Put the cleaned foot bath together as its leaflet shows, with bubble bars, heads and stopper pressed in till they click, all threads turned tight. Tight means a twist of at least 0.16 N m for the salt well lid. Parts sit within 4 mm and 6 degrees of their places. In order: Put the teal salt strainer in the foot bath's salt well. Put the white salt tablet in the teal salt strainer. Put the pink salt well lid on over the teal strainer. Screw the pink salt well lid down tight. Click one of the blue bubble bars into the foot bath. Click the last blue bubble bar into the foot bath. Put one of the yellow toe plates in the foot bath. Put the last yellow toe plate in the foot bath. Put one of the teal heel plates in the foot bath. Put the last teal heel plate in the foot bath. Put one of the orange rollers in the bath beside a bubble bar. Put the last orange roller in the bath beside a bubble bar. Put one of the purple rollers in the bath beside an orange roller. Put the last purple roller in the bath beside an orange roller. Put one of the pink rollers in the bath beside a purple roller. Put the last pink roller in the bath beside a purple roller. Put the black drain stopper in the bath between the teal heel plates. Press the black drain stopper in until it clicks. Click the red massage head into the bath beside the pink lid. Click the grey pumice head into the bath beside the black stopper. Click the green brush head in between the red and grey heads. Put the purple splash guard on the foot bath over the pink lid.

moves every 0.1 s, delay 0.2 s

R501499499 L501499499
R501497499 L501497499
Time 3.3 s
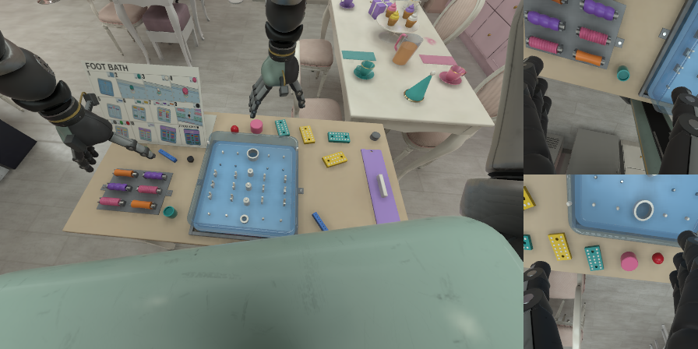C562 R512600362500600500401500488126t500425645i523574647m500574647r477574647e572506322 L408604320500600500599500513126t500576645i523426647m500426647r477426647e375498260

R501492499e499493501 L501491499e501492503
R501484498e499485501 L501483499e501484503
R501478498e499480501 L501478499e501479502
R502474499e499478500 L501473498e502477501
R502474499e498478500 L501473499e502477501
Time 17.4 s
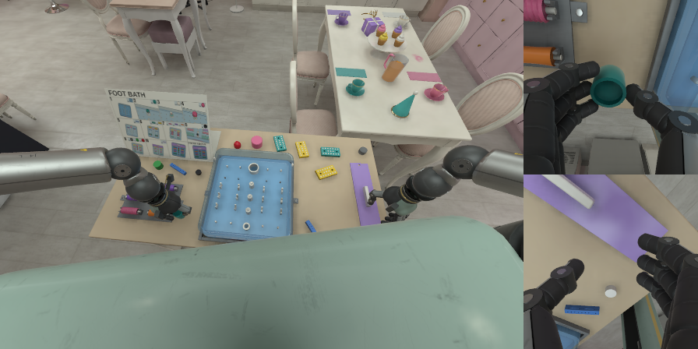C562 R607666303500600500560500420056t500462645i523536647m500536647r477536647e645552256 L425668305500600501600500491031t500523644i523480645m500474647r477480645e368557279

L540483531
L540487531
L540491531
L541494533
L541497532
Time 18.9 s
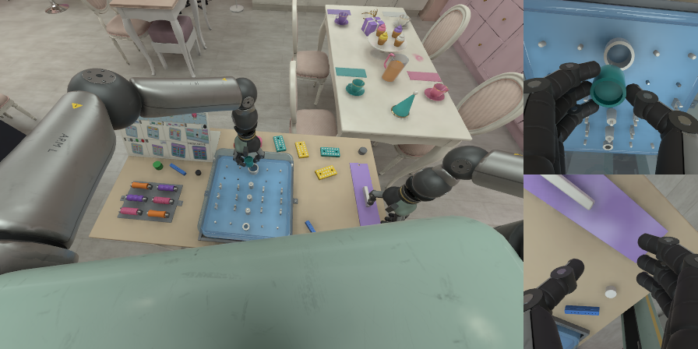C562 R607666303500600500560500420056t500462645i523536647m500536647r477536647e644552255 L489663356500600499600500491031t500523644i523481645m500474647r477481645e434559318

hold
L498499499501500500500
hold
L500500498
L501506497500500503500
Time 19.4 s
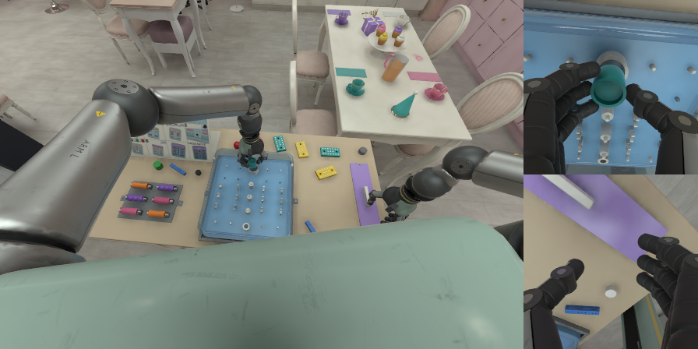C562 R607666303500600500560500420056t500462645i523536647m500536647r477536647e644552255 L491668357500600500600500491031t500523644i523481645m500474647r477481645e438563318

L502512497500500505500
L502510497
L500507498
L498506499501500501500
L498507499
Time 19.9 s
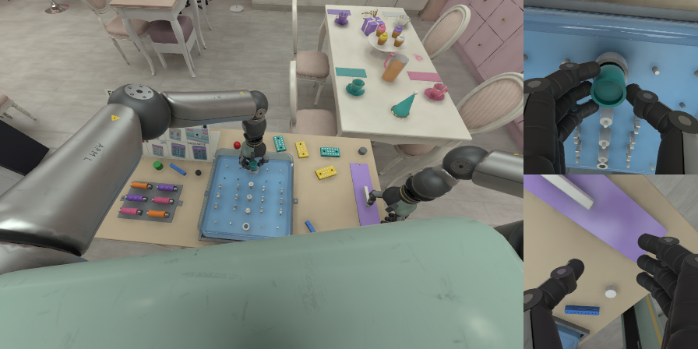C562 R607666303500600500560500420056t500462645i523536647m500536647r477536647e644552255 L492672357495600500599505491031t500523644i523481645m500474647r477481645e443565318

L499508499500500500500
L500509498
L500506498
L499502499
hold
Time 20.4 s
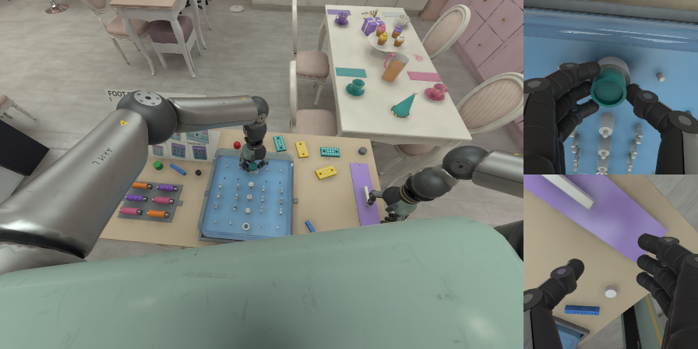C562 R607666303500600500560500420056t500462645i523536647m500536647r477536647e644552255 L492678357494600500599506491031t500523644i523481645m500474647r477481645e446568317

hold
hold
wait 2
Lt500497500m500505499
Lt500499500m500501500
Lt500501500i500499500m500499500r500499500
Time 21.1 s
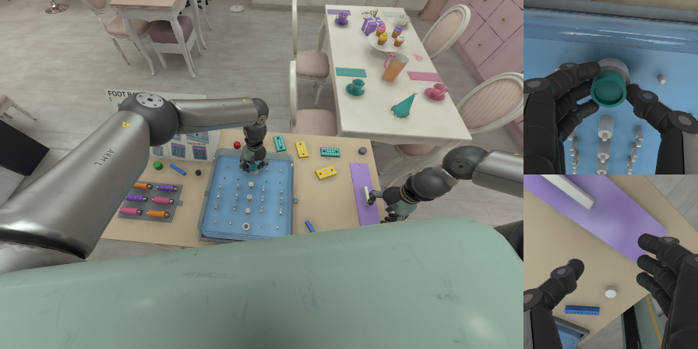C562 R607666303500600500560500420056t500462645i523536647m500536647r477536647e644552255 L492678357494600500599506491031t500523644i523481645m500474647r477481645e446569317

Lm500499500
Lt500501500i500498500m500499500r500498500
Lt500501500i500498500m500499500r500498500
Lt500505499i500494500m500496499r500494500
Lt500507500i500492501m500495500r500492501
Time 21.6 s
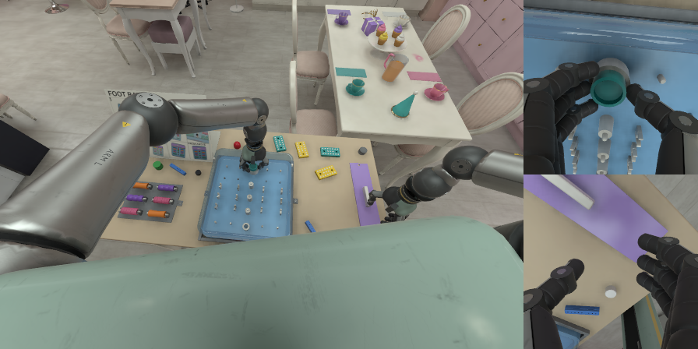C562 R607666303500600500560500420056t500462645i523536647m500536647r477536647e644552255 L492678357494600500599506491035t500525644i523479645m500472647r477479645e446569317

Li500492501m500497500r500492501
Lm500499500
hold
hold
L499494499
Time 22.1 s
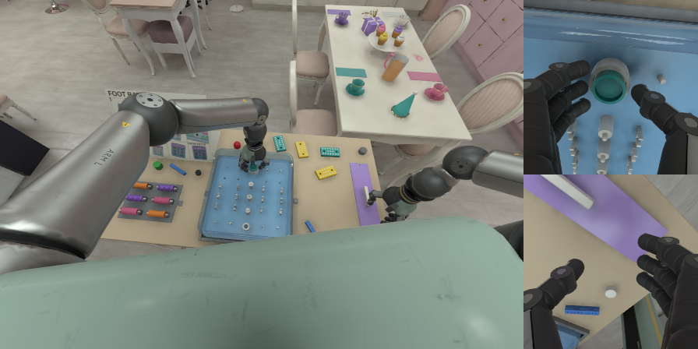C562 R607666303500600500560500420056t500462645i523536647m500536647r477536647e644552255 L492678357494600500599506491045t500531644i523471646m500469647r477471646e446569317

L499484499
L493478496500492499500t500497501i500503501m500504500r500503501
L482478489500479499500t500496501i500504501m500505500r500504501
L474480486500469499500t500496500i500505500m500505500r500505500
L474483487500464498500t500499500i500501500m500501500r500501500
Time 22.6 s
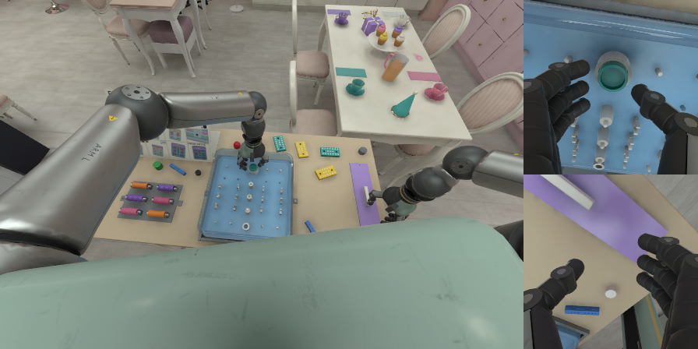C562 R607666303500600500560500420056t500462645i523536647m500536647r477536647e644552255 L490671356495600500600505500043t500531645i523471647m500470647r477471647e442565318

L477485487500462498500t500495499i500503499m500502499r500503499e467499496
L478486488501462499500t500498500i500502500m500502500r500502500e472490497
L478486488501463500500m500501500e474488496
L476486486501461499500t500496499i500503500m500503500r500503500e471488494
L476487487501465499500t500500501i500501500m500499500r500501500e471491492
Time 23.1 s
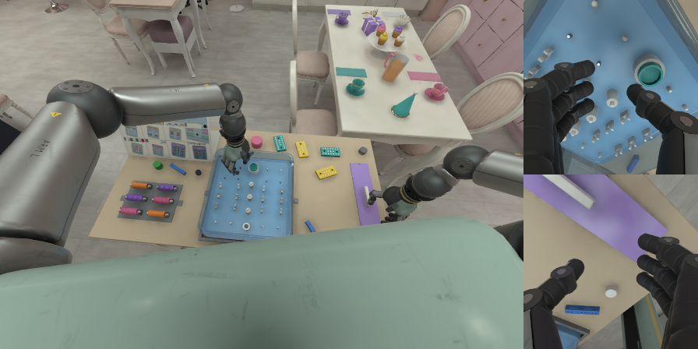C562 R607666303500600500560500420056t500462645i523536647m500536647r477536647e644552255 L476661349499600499572502569034t500526645i523476647m500475646r477476647e418561316

L478489488500473499500t500500501m500501500e477493493
L484491491500482500500t500501500i500499500r500499500e485493495
L493496496500492500500e496496499
hold
hold
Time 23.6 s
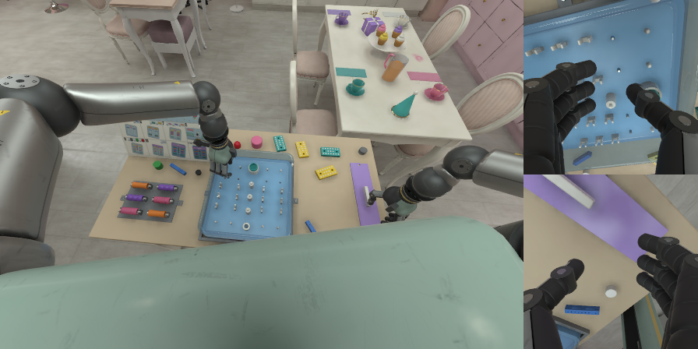C562 R607666303500600500560500420056t500462645i523536647m500536647r477536647e645552255 L467657344500600500536500593032t500526645i523477647m500476646r477477647e408557312

L500499499
B501503499
B504511495
B508522489
B512534483
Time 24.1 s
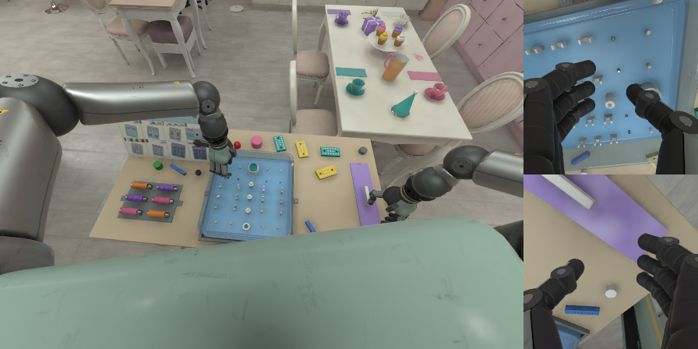C562 R607666303500600500560500420056t500462645i523536647m500536647r477536647e644552255 L467656344500600500535500594032t500526645i523476647m500476646r477476647e407556312

B515543479
B518551476
B520556473
B522559471
B522560471
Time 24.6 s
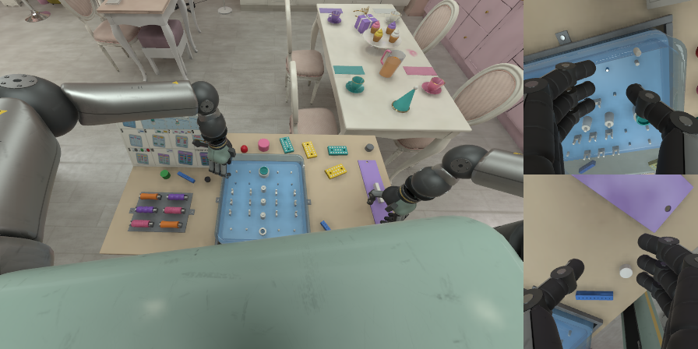C562 R607666303500600500560500420056t500462645i523536647m500536647r477536647e647552257 L466657344500600500535500594032t500526645i523476647m500476646r477476647e409557311

B520556473
B519552474
B516545478
B513537482
B509525488
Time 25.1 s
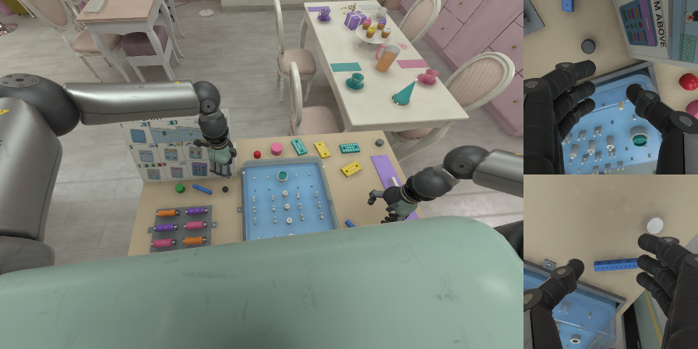C562 R608666303500600500560500420056t500462645i523536647m500536647r477536647e648552256 L468657344500600500535500594032t500526645i523476647m500476646r477476647e410557311

B505515493
hold
hold
hold
hold
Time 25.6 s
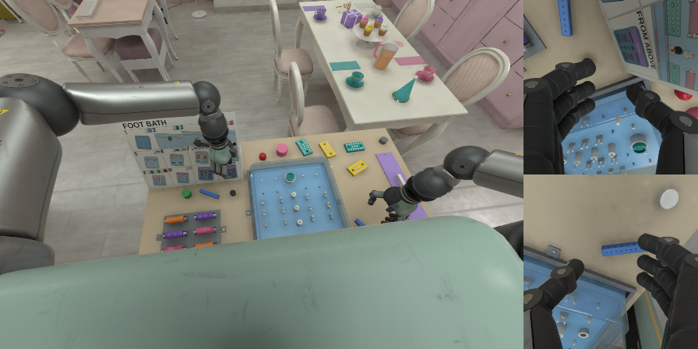C562 R608666303500600500560500420056t500462645i523536647m500536647r477536647e645552254 L468657344500600500535500594032t500526645i523476647m500476646r477476647e408556312

hold
hold
hold
hold
hold
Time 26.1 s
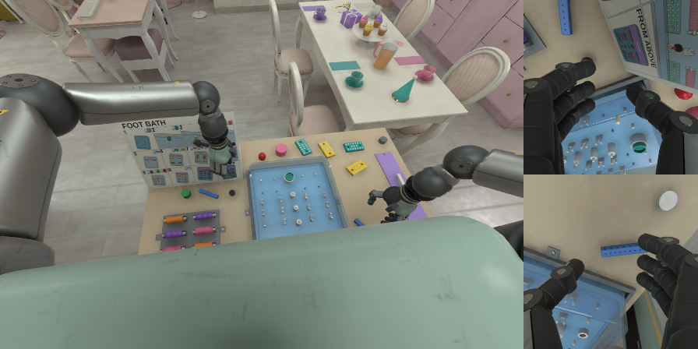C562 R607666303500600500560500420056t500462645i523536647m500536647r477536647e645552255 L467657344500600500535500594032t500526645i523476647m500476646r477476647e407556312

R508503495t500503500i500496500m500496500r500496500
R516507491t500505500i500495500m500495500r500495500
R526512487t500505500i500495500m500495500r500495500
R534517484t500505500i500496500m500496500r500496500
R536520482i500497499m500497499r500497499
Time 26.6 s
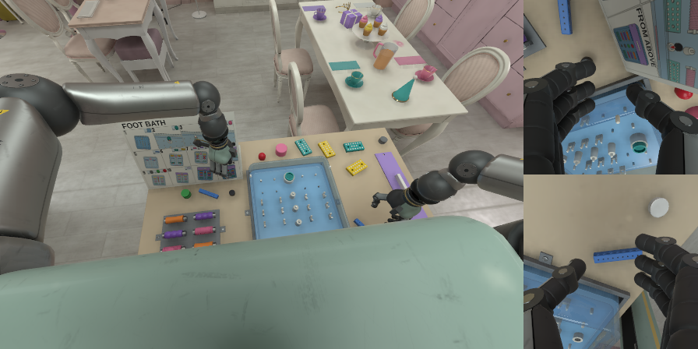C562 R614669300500600500560500420048t500466645i523532647m500532647r477532647e645551250 L467657344500600500535500594032t500526645i523476647m500476646r477476647e407556312

R534521483t500511498i500493499m500493499r500493499
R523519489501499500500t500501500i500499500m500499500r500499500e501496504
R512516493e500497512
R504509496t500497501
R500502499
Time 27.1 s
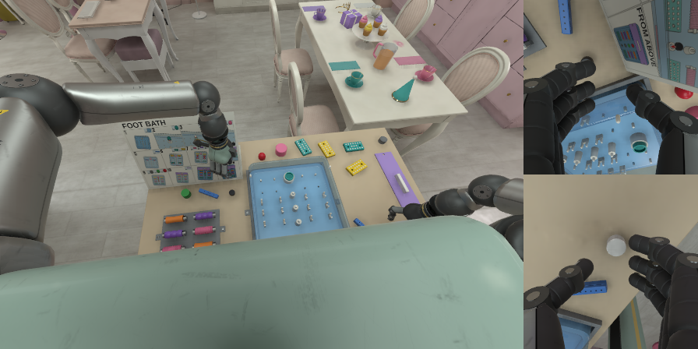C562 R629680293500600500561500420038t500472644i523527647m500527647r477527647e645550247 L467657344500600500535500594032t500526645i523476647m500476646r477476647e407557313

hold
hold
R499504497 L499499499
R498510495500501500500
R498514497
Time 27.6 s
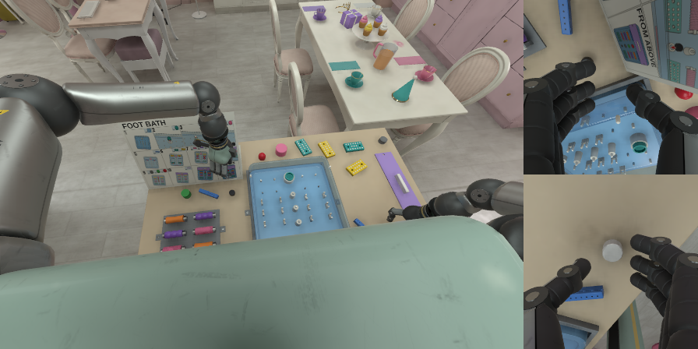C562 R630682293500600500561500421041t500469645i523528647m500528647r477528647e645550249 L467657344500600500535500594032t500526645i523476647m500476646r477476647e407557312

R499515498t500502500i500498500m500498500r500498500
R499512499i500499500m500499500r500499500
R499508498t500505498i500497499m500497499r500497499
R499504499t500501500i500499500m500499500r500499500
Rt500503500i500498500m500498500r500498500
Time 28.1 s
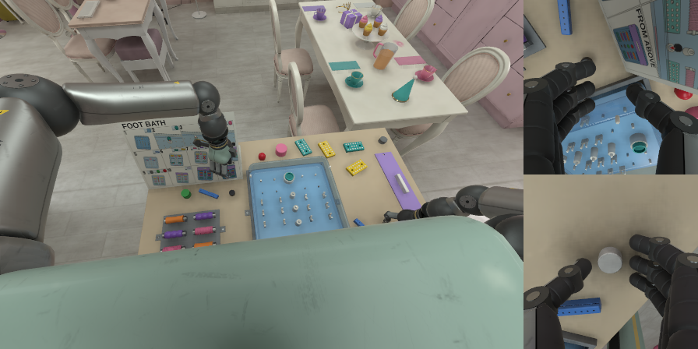C562 R629689291500600500560500420039t500471645i523527647m500527647r477527647e644552255 L467657344500600500535500594032t500526645i523476647m500476646r477476647e407557312

Rt500500501i500499500m500499500r500499500
Rt500502500
Rt500505499i500497500m500497500r500497500
Rt500503500
Rt500505500i500494500m500494500r500494500
Rt500507500i500492500m500492500r500492500
Rt500504500i500495500m500495500r500495500
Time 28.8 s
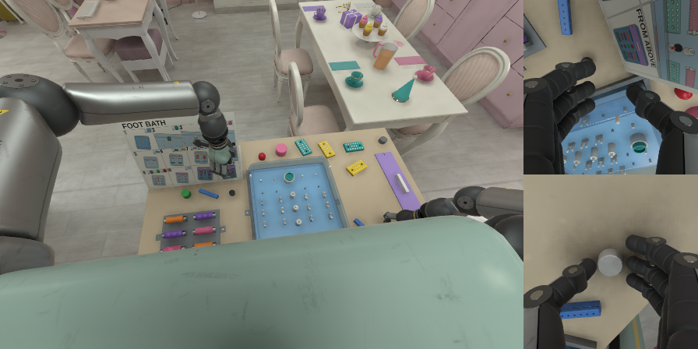C562 R629690292500600500560500420030t500476645i523523646m500523646r477523646e644552256 L467657344500600500535500594032t500526645i523476647m500476646r477476647e407557312

Rt500499500i500495500m500501500r500495500
Ri500495500m500501500r500495500
Rt500504499i500499500m500497499r500499500
Rt500508498i500499499m500494499r500499499
R499497499t500509498i500499499r500499499
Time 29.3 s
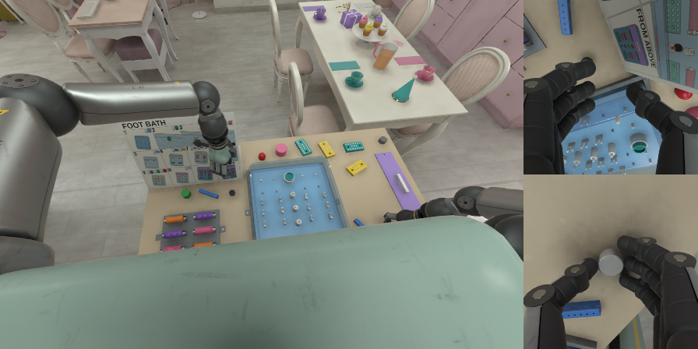C562 R629690292500600500560500420026t500477645i523515647m500521647r477515647e644552256 L467657344500600500535500594032t500526645i523476647m500476646r477476647e407557312

R499490499m500493498
R497481500500499500500m500492498
R491472504500497500500i500499500m500491498r500499500e502491487
R483467508500495500500e501491489
R473468513500493500500i500499500m500490497r500499500
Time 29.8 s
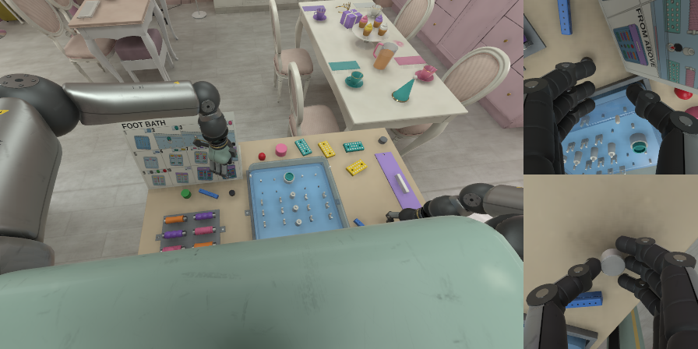C562 R628685292500600500561500421023t500481644i523514646m500522647r477514646e644551253 L467657344500600500535500594032t500526645i523476647m500476646r477476647e407557312

R464471519500492500500
R459476521500491499500
R458481522500490499500
R456485523500489500500
R456487523500489500500
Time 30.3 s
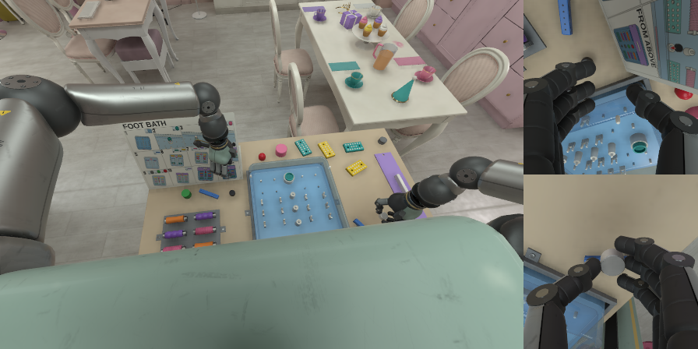C562 R611670302500600501572500431022t500481644i523513646m500521648r477513646e645550253 L467658344500600500535500594032t500526645i523476647m500476646r477476647e407557312

R455489522500489500500
R454490523499489500500
R455491523499488500500
R456492523500488500500
R455493523500488500500
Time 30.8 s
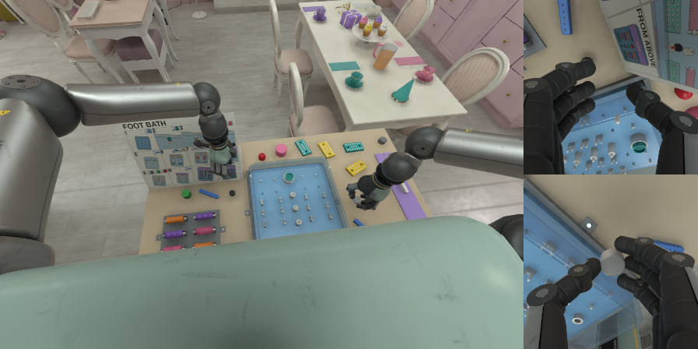C562 R585664316500600500586500450022t500481644i523513646m500521648r477513646e638556281 L467657344500600500535500594032t500526645i523476647m500476646r477476647e407557312

R454494523500488500500
R455495522500489500500
R455495522500489500500
R455497523501489500500
R455499523501490500500
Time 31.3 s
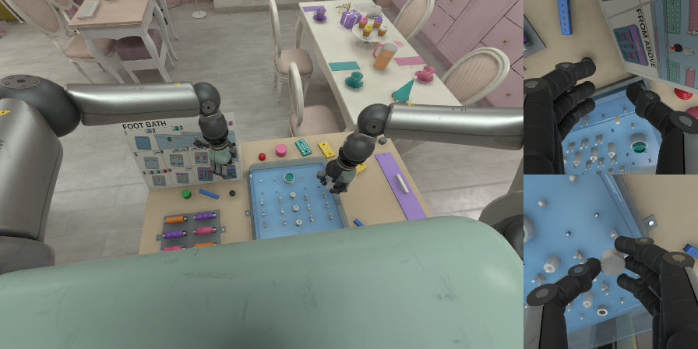C562 R560661330500600500595500470022t500481644i523513646m500521648r477513646e621560305 L467657344500600500535500594032t500526645i523476647m500476646r477476647e407557312

R455501523500491500500
R456505522500491500500
R460511520501492500500
R468517516501494500500
R481519509500496500500
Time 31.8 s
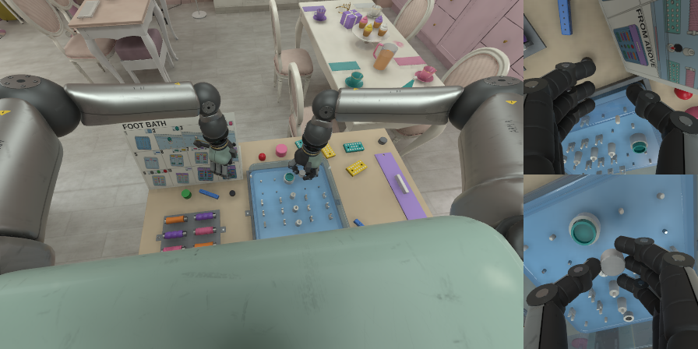C562 R538663342500600500599500486022t500481644i523513646m500521648r477513646e604563319 L467657344500600500535500594032t500526645i523476647m500476646r477476647e408557312

R492518503
R498510500501499501500
R500503499
hold
R500499499
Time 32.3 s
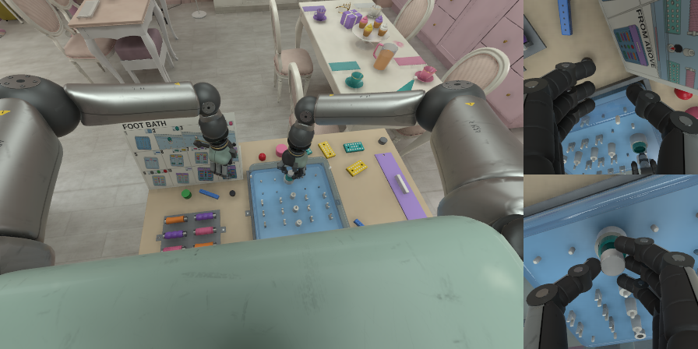C562 R531671346500600500600500492022t500481644i523513646m500521648r477513646e593568324 L467657343500600500535500594032t500526645i523476647m500476646r477476647e408557312

R499500499
R499504499500500498500
R498508498499500496500
R498508498
R499506499
R500505499
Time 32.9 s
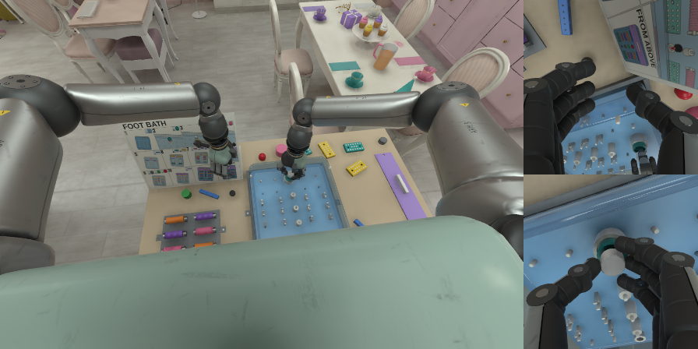C562 R531674346503600499600497492022t500481644i523513646m500521648r477513646e590569325 L467657344500600500535500594032t500526645i523476647m500476646r477476647e408557312

R500505499
hold
hold
hold
Rt500503500m500495499
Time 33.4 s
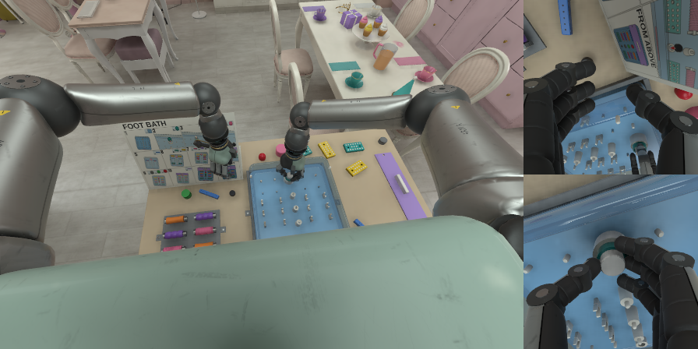C562 R530677346503600499600497492022t500481645i523513646m500521647r477513646e589571325 L467657344500600500535500594032t500526645i523476647m500476646r477476647e408557312

Rt500501500m500499500
Rt500499500i500501500m500501500r500501500
hold
Rt500499499i500502500m500501499r500502500
Rt500499500i500502500r500502500
Rt500495500i500506500m500505500r500506500
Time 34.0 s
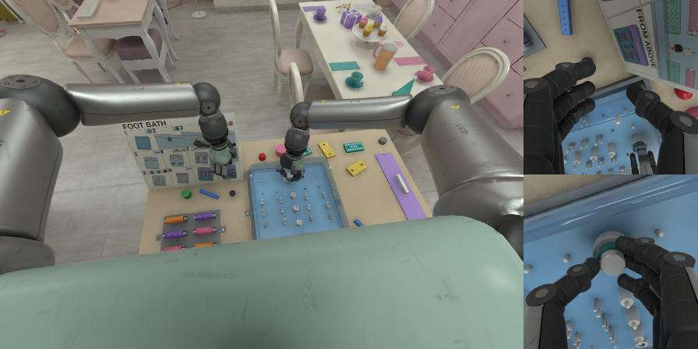C562 R531677346503600499600497492026t500480645i523514646m500523648r477514646e589571325 L467657344500600500535500594032t500526645i523476647m500476646r477476647e408557312

Rt500494500i500509501m500505500r500509501
Ri500508501m500502500r500508501
Ri500506500m500499499r500506500
Ri500503500r500503500
hold
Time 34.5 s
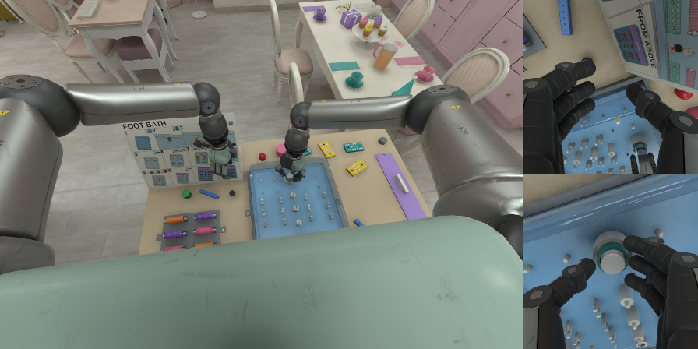C562 R531677346503600499600497492035t500474645i523522646m500527647r477522646e589571325 L467657344500600500535500594032t500526645i523476647m500476646r477476647e408557312

R500495498m500499500
R500487498
R500478502
R499472507500499500500
R498472516500497500500t500496500i500504500m500504500r500504500
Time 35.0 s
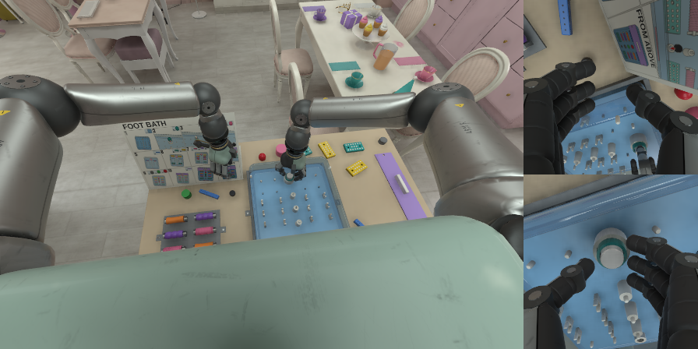C562 R531673345503600499600497492034t500474645i523524646m500525647r477524646e590570325 L467657344500600500535500594032t500526645i523476647m500476646r477476647e408557312

R496480528500496500500t500492500i500508500m500507500r500508500e489485508
R494490535500495501500t500490500i500511500m500510500r500511500e483489509
R494498539500495501500t500488500i500512500m500511500r500512500
R495503539500495501500t500488500i500512500m500512500r500512500
R495507539501494501500t500490500i500509500m500509500r500509500
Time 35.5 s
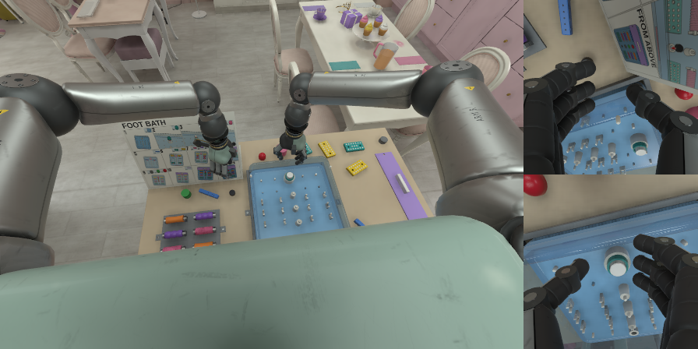C562 R529662360502600499600498499049t500466645i523533646m500533647r477533646e587561328 L467657344500600500535500594032t500526645i523476647m500476646r477476647e408556312

R495510537501494501500m500506500
R495513536501495501500
R495516531501496501500
R497519523501497500500
R498519514501498500500
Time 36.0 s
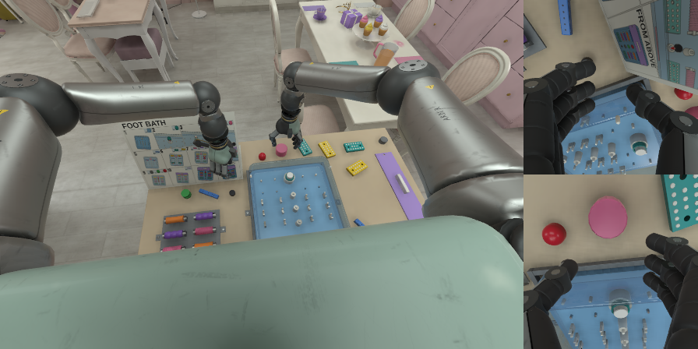C562 R526668381500600499600500509071t500455645i523543646m500544647r477543646e571563331 L467657343500600500535500594032t500526645i523476647m500476646r477476647e407556312

R499517506
R500511500501499500500
hold
R501500498
hold
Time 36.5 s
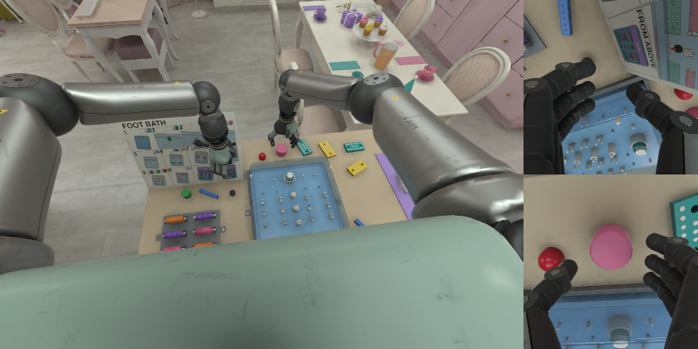C562 R526677386500600499599500512071t500455645i523543646m500544647r477543646e560569331 L467657343500600500535500594032t500526645i523476647m500476646r477476647e408556312

hold
hold
hold
R501498497
hold
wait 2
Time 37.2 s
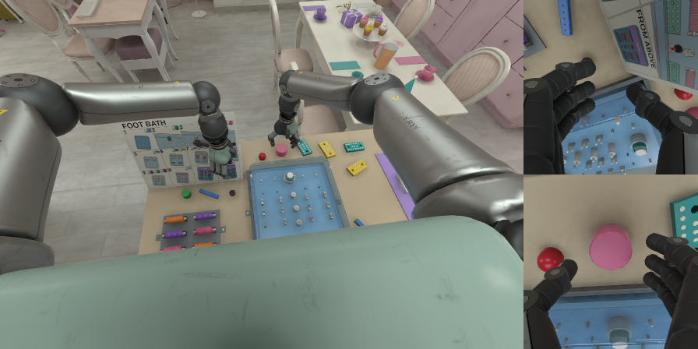C562 R526677386500600500599500512071t500455645i523543646m500544647r477543646e560569331 L467657343500600500535500594032t500526645i523476647m500476646r477476647e408556312

R500506497
R500513497
R500516497
R500515498t500502500i500498500m500498500r500498500
R500512498t500501500i500499500m500499500r500499500
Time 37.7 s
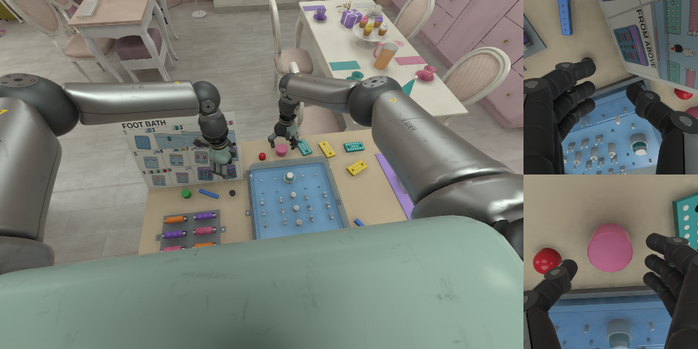C562 R526680386500600500599500512071t500455645i523543646m500544647r477543646e559571330 L467657343500600500535500594032t500526645i523476647m500476646r477476647e408556312

R500508499t500506500i500497500m500497500r500497500
Rt500501500i500498500m500499500r500498500
R500500497t500502500m500499500
Rt500508500i500495500m500495500r500495500
Rt500502500i500498500m500498500r500498500
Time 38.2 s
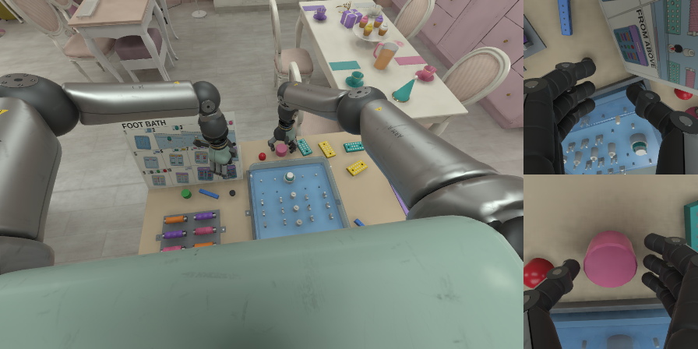C562 R526686386500600500599500512066t500458645i523541646m500542647r477541646e555575329 L467657343500600500535500594032t500526645i523476647m500476646r477476647e408556312

Rt500504500i500496500m500496500r500496500
Rt500505500i500495500m500494500r500495500
Rm500491500
Rt500505500i500495500m500495500r500495500
R501499498t500500499i500495500m500501500r500495500
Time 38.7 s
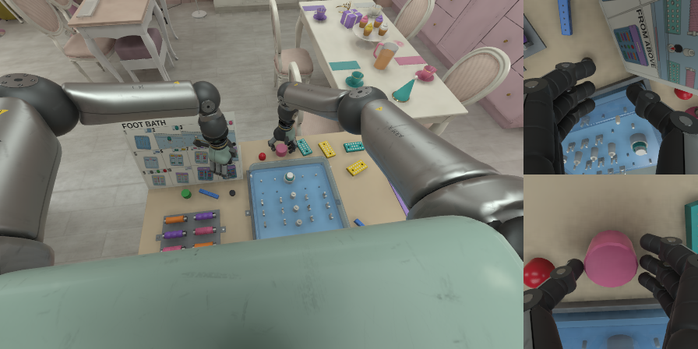C562 R526686386500600500599500512057t500463645i523537646m500537647r477537646e555575329 L467657343500600500535500594032t500526645i523476647m500476646r477476647e408556312

Rt500499500i500495500m500501500r500495500
Rt500506499i500499500m500496499r500499500
R500499498t500512498i500497499m500492499r500497499
Rt500517497i500495499m500490499r500495499
R500497498m500489498
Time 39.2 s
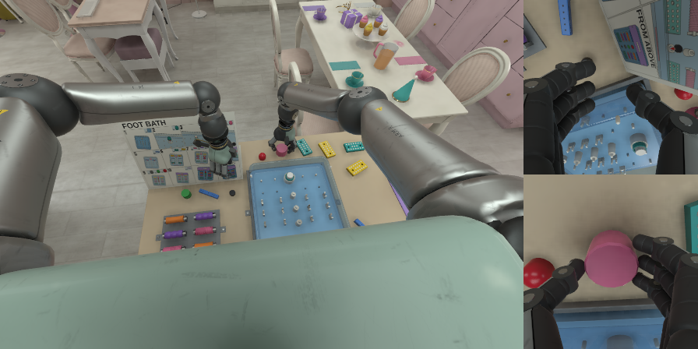C562 R526686386500600500599500512053t500465645i523530646m500536647r477530646e555575329 L467657343500600500535500594032t500526645i523476647m500476646r477476647e408556312

R501489498t500515497i500494499m500485498r500494499
R501478497m500484497
R502467492500497500500r500494499
R503459486500493500500
R504457476500490500500
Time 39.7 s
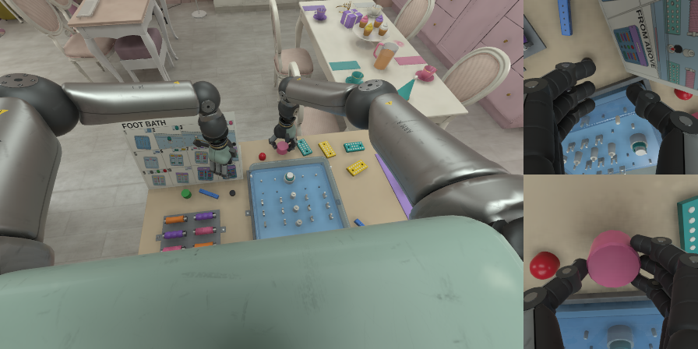C562 R526680385500600500599500513050t500468645i523528646m500536647r477528646e558572330 L467657343500600500535500594032t500526645i523476647m500476646r477476647e408556312

R505460466500489500500
R506466458500488500500
R507474453499488500500
R506482450499488500500
R506489448499488500500
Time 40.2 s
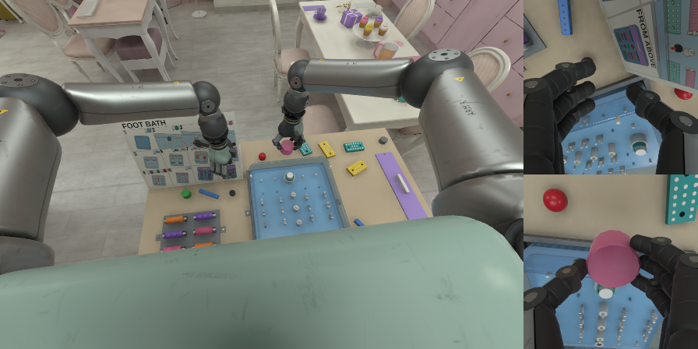C562 R528658366500600501594500534050t500468645i523528646m500536647r477528646e584556329 L467657343500600500535500594032t500526645i523476647m500476646r477476647e407556312

R506504454499490500500
R505517463499491500500
R502523478499494500500
R500521491499497500500
R500512497
